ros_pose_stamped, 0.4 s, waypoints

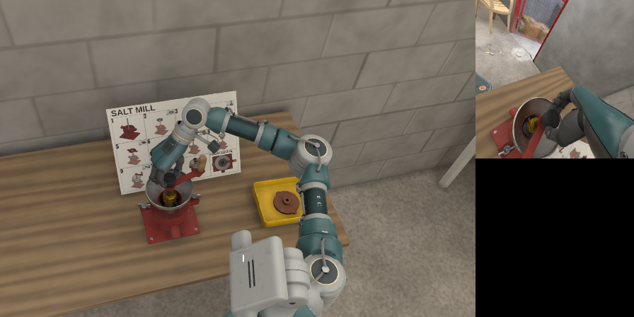R 570 -106 1010, 0 -1 -100, -4 100 -1, 31, tips 14 23 124, 24 69 125, 6 69 125, -10 41 58, -22 41 53. Base. Camera -87 302 2153, 42 -43 -80, -61 -78 10
pose: {position: {x: 0.5698, y: -0.1058, z: 1.0098}, orientation: {x: 0.019, y: -1.000, z: 0.003, w: 0.001}}
gripper: {position: 0.0310}
thumb: {thumb_x: 0.0144, thumb_y: 0.0231, thumb_z: 0.1242}
index: {index_x: 0.0242, index_y: 0.0691, index_z: 0.1253}
middle: {middle_x: 0.0063, middle_y: 0.0692, middle_z: 0.1250}
ring: {ring_x: -0.0099, ring_y: 0.0409, ring_z: 0.0580}
little: {little_x: -0.0217, little_y: 0.0409, little_z: 0.0528}
base: {forward: 0.0000, left: 0.0000, turn_left: 0.000}

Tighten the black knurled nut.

pose: {position: {x: 0.5689, y: -0.1058, z: 1.0096}, orientation: {x: -0.365, y: -0.931, z: -0.002, w: 0.000}}
gripper: {position: 0.0160}
thumb: {thumb_x: 0.0170, thumb_y: 0.0428, thumb_z: 0.1194}
index: {index_x: 0.0227, index_y: 0.0598, index_z: 0.1230}
middle: {middle_x: 0.0060, middle_y: 0.0598, middle_z: 0.1220}
ring: {ring_x: -0.0099, ring_y: 0.0414, ring_z: 0.0568}
little: {little_x: -0.0216, little_y: 0.0418, little_z: 0.0511}
